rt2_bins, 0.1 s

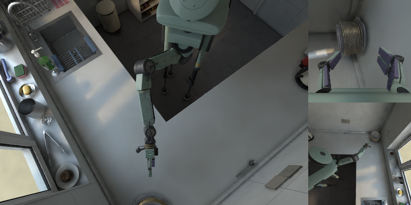R 1009 20 935, 85 26 -46, -44 -14 -89, 98. Base. Camera 940 75 2053, -30 -14 -95, -30 95 -5

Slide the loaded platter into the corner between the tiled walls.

0 127 127 133 128 130 128 1 128 128 128
